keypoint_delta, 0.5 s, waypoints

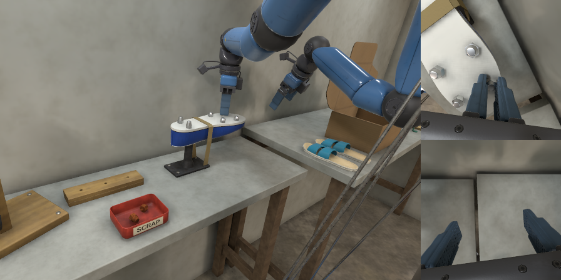R 287 238 966, -20 88 44, 68 -20 71, 94. L 74 268 873, 0 100 0, 4 0 100, 16. Camera 431, 4 40 92, 99 -10 0

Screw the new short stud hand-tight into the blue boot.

R500500500 L500500500502500518499500484
